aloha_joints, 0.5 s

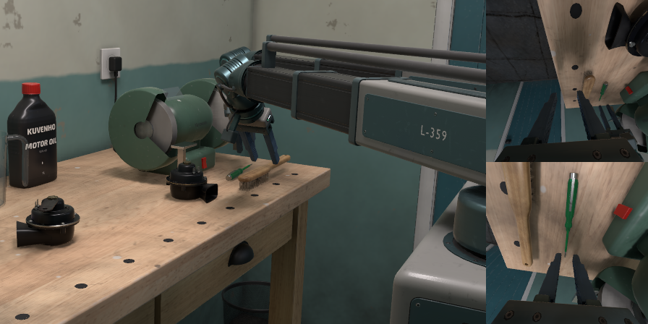R joints 29 199 199 -18 -78 56, 757 -648 937, 4 -36 -93, 99 11 0, 22. L joints -39 150 161 33 -67 -58, 607 -424 974, 0 -63 -78, 100 0 0, 40. Torso joints 671. Camera 14 922 1289, 42 -88 -22, -90 -44 4
[-0.673, 0.150, 0.161, 0.568, -1.166, -1.015, 0.49, 0.510, 0.199, 0.199, -0.311, -1.354, 0.983, 0.28, 0.671]

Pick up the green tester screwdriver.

[-0.673, 0.150, 0.161, 0.567, -1.167, -1.015, 0.49, 0.518, 0.200, 0.200, -0.301, -1.361, 0.972, 0.28, 0.671]
